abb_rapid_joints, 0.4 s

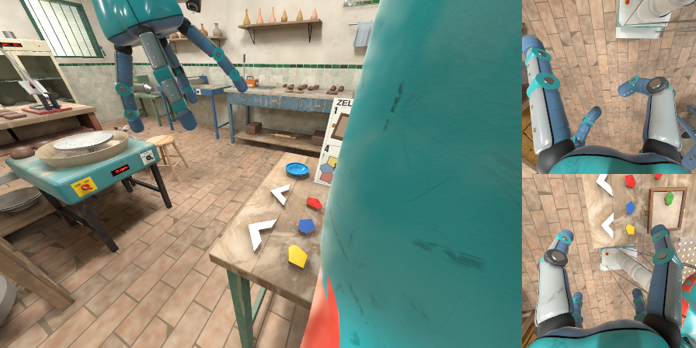R joints 85 62 -73 122 106 -101 -58, 330 -245 1141, -19 -22 -96, -72 69 -1, 120, tips 0 -67 125, 75 0 122, 0 66 125, -75 0 122. L joints 76 75 -62 133 -80 91 -59, 327 257 1141, 0 1 -100, -70 -71 -1, 36, tips 0 25 111, 95 0 110, 0 -25 111, -96 0 108. Torso joints 576. Base. Head -60 33. Camera 121 -77 1191, 42 -73 -55, -87 -50 0
T_ROB_R: MoveAbsJ [85.3,62.5,-73.3,122.5,106.3,-100.9,-58.1], vmax, fine, tool0;
T_ROB_R: g_MoveTo 120.5;
T_ROB_R: Set_thumb [0.0,-67.4,124.8];
T_ROB_R: Set_index [75.2,0.0,122.1];
T_ROB_R: Set_middle [0.0,66.4,124.9];
T_ROB_R: Set_ring [-74.7,0.0,122.4];
T_ROB_L: MoveAbsJ [75.9,74.7,-62.3,133.4,-80.4,90.6,-58.9], vmax, fine, tool0;
T_ROB_L: g_MoveTo 36.1;
T_ROB_L: Set_thumb [0.0,24.9,110.8];
T_ROB_L: Set_index [94.7,0.0,109.9];
T_ROB_L: Set_middle [0.0,-24.6,111.4];
T_ROB_L: Set_ring [-96.1,0.0,108.4];
Set_torso [576.4];
Set_base [0.0,0.0,0.0];
Set_head [-59.9,33.0];

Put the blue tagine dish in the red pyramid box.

T_ROB_R: MoveAbsJ [85.0,63.0,-73.3,122.5,106.3,-100.7,-57.8], vmax, fine, tool0;
T_ROB_R: g_MoveTo 122.5;
T_ROB_R: Set_thumb [0.0,-63.6,122.6];
T_ROB_R: Set_index [65.5,0.0,122.7];
T_ROB_R: Set_middle [0.0,66.3,123.2];
T_ROB_R: Set_ring [-65.2,0.0,122.9];
T_ROB_L: MoveAbsJ [75.9,74.7,-62.3,133.5,-80.4,90.6,-58.8], vmax, fine, tool0;
T_ROB_L: g_MoveTo 35.6;
T_ROB_L: Set_thumb [0.0,24.3,111.6];
T_ROB_L: Set_index [96.9,0.0,107.7];
T_ROB_L: Set_middle [0.0,-25.1,111.5];
T_ROB_L: Set_ring [-95.5,0.0,108.9];
Set_base [0.1,0.0,0.0];
